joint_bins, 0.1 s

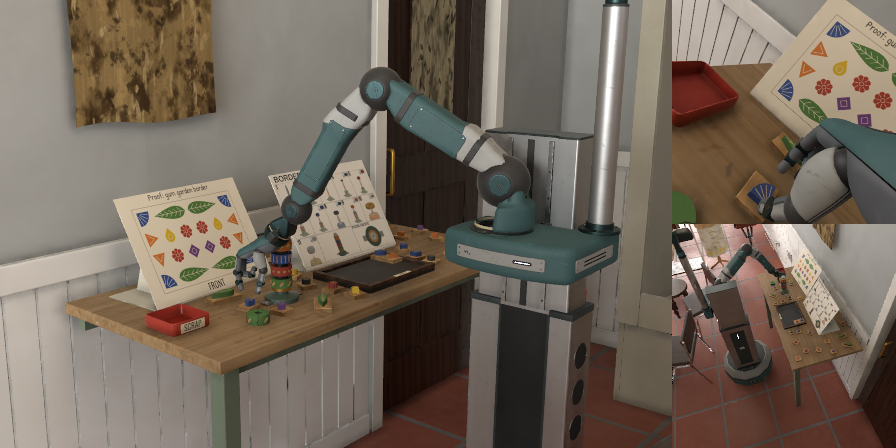R joints 69 49 101 -8 13, 296 -562 58, 13 2 -99, 18 -98 0, 20, tips 15 22 125, 16 72 126, 6 43 74. Torso joints 736. Base. Camera 1644 893 674, -74 -64 -23, -66 75 0

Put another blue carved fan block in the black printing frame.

128 131 127 126 129 54 128 128 128 128 128 128 128 128 128 128 128 128 128
